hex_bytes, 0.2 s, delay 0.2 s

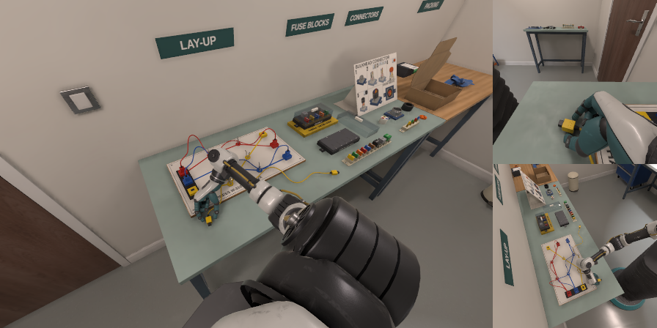R -140 666 375, 14 82 -56, -97 0 -25, 17, tips 16 24 124, 15 69 125, 6 43 74, -10 40 66, -21 39 60. Base. Head -52 45. Camera 680, 0 72 70, 100 0 0

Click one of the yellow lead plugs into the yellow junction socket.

800800800800800800E3A80581F8008007DA800800800800800800800800800800800800800800800
